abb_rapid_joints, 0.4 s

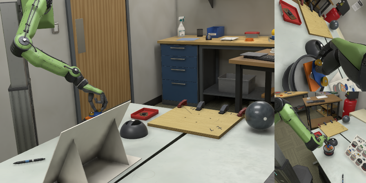R joints -34 46 94 -25 40, 307 -463 883, 4 -24 -97, 99 -11 7, 19, tips 14 29 124, 24 63 126, 6 63 125, -10 40 64. Torso joints 904. Base. Camera 133 -2298 1446, 20 95 -25, 97 -22 -5
MoveAbsJ [-34.1,45.6,94.1,-25.3,40.1], vmax, fine, tool0;
g_MoveTo 18.8;
Set_thumb [14.3,29.5,123.7];
Set_index [23.7,63.2,125.6];
Set_middle [6.2,63.4,124.6];
Set_ring [-9.7,40.4,64.4];
Set_torso [903.7];
Set_base [0.0,0.0,0.0];

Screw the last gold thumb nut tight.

MoveAbsJ [-27.6,41.4,97.0,-53.1,77.6], vmax, fine, tool0;
g_MoveTo 3.0;
Set_thumb [16.3,37.5,121.7];
Set_index [22.9,56.1,123.5];
Set_middle [6.3,60.6,123.9];
Set_ring [-9.7,40.4,61.4];
Set_base [0.0,-0.2,0.0];
